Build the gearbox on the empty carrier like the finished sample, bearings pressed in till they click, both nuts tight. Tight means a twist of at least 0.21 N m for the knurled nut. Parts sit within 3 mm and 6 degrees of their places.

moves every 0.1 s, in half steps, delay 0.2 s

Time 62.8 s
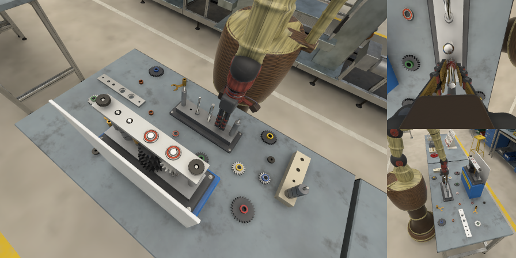C559 R545650345500600500558500582025e560482378

hold
hold
R502498504500500500514
R502498504500500500512
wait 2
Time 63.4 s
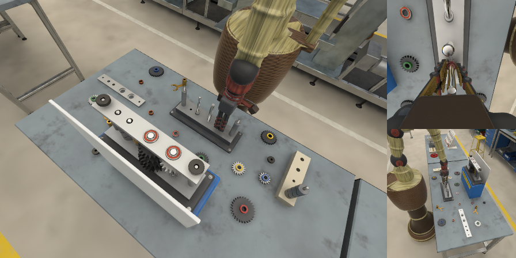C559 R545652345500600500558500582025e559484377

hold
R499496501
hold
hold
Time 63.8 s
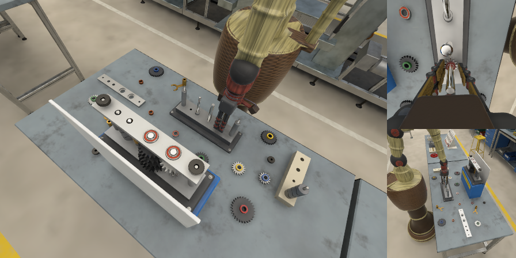C559 R546652346500600500558500582038e559484376

R499470501
R499440501
R500410503
R502394504500500500506
R501388496
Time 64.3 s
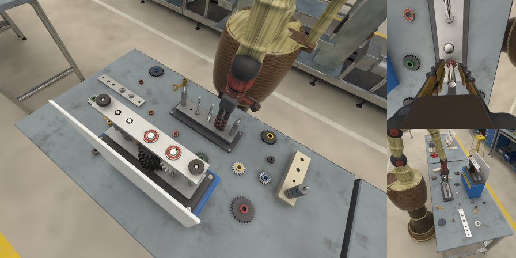C559 R545647345500600500558501582038e561479380

R502398480
R510436444
R517478410
R519512393
